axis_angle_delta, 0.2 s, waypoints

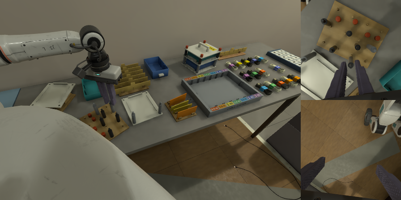R 289 -366 218, 0 0 -100, 0 100 0, 128. L 335 444 78, 0 0 -100, -42 91 0, 21. Base. Head 40 46. Camera 132 52 503, 53 45 -72, 64 -76 0

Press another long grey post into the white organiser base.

right position: 0.0 0.0 0.0
left position: 0.0 0.0 0.1; rotation: 0.06 -0.95 0.30 0.1; gripper: 0.0
base: 0.0 0.0 0.0
head: -0.1 0.0
